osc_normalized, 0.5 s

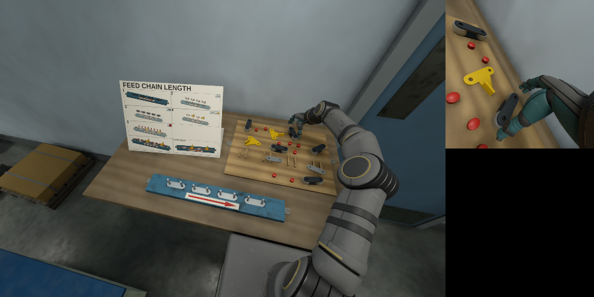R 687 -18 912, 0 0 -100, 93 36 0, 81, tips 13 -10 103, 20 89 104, 5 89 105. Base. Head 13 50. Camera 15 176 1504, 62 14 -77, 23 -97 0

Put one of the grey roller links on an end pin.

[-0.003, -0.003, -0.125, 0.012, -0.007, -0.012, -0.95, 0.000, 0.030, 0.006, 0.000, -0.048, 0.007, 0.000, -0.034, 0.000, 0.000, 0.000, 0.000, 0.000, 0.000]
